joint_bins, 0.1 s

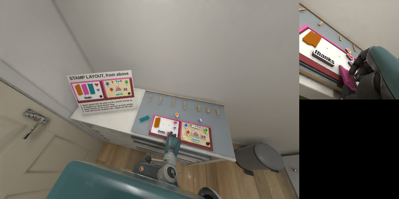R joints -39 12 -29 121 -73 -38 74, 317 -66 28, 50 -5 -87, 86 -8 50, 10, tips 18 28 106, 18 64 108, 6 43 74, -10 40 66, -21 39 59. Torso joints 834. Base. Head 14 54. Camera 120 15 696, 57 14 -81, 24 -97 0

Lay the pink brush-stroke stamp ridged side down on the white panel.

128 128 128 133 134 126 121 10 128 130 128 128 129 128 128 128 128 128 128 128 128 128 128 128 128 128 128 128 128
